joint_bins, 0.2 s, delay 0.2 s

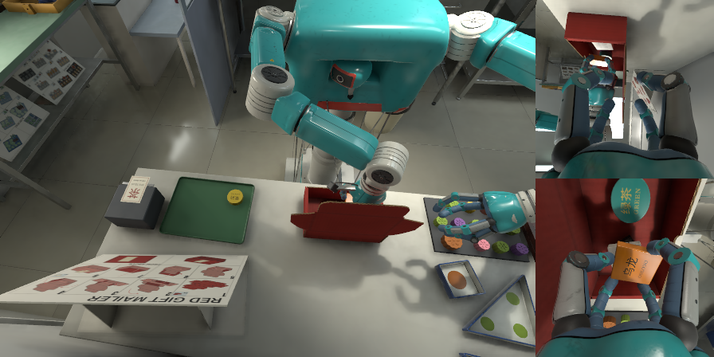R joints 100 19 -88 69 -77 80 111, 494 6 86, -1 -2 -100, -73 69 0, 48, tips 0 -26 121, 44 0 123, 0 36 123, -23 0 122. L joints 83 59 -73 77 -43 64 73, 558 165 187, 1 -75 -67, 65 51 -56, 46, tips 0 29 123, 29 0 123, 0 -30 123, -29 0 123. Torso joints 381. Base. Camera 815 -180 732, -52 -9 -85, -11 99 -4

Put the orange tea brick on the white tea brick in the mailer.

128 127 128 127 128 128 128 68 128 128 128 128 128 128 128 128 128 128 128 128 128 128 128 128 128 128 128 92 128 128 128 128 128 128 128 128 128 128 128 128 128 128 128 128
